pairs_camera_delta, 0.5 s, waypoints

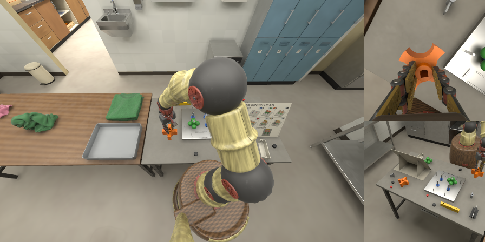R -88 55 857, -1 55 84, 79 -51 34, 32. Base. Camera 1740, 0 -55 -84

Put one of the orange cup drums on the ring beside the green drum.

position x=+126 y=-130 z=+71 rotation rx=-0.3 ry=+16.0 rz=+24.5 grip=-9 | base forward=+0 left=+0 turn_left=+0.0
